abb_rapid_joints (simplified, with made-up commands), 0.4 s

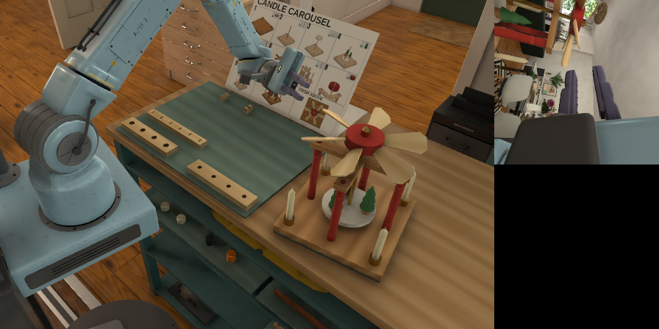R joints -12 48 -8 105 -115 115 -6, 543 -130 224, -11 -99 5, 50 -2 87, 19. Torso joints 586. Base. Camera -30 -710 710, 45 61 -65, 81 -59 1
MoveAbsJ [-12.2,47.7,-7.5,105.0,-114.7,114.9,-5.8], v10, fine, tool0;
g_MoveTo 19.0;
Set_torso [586.4];
Set_base [0.0,0.0,0.0];

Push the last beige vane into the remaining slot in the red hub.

MoveAbsJ [-12.4,47.7,-7.7,104.9,-114.6,115.1,-6.1], v10, fine, tool0;
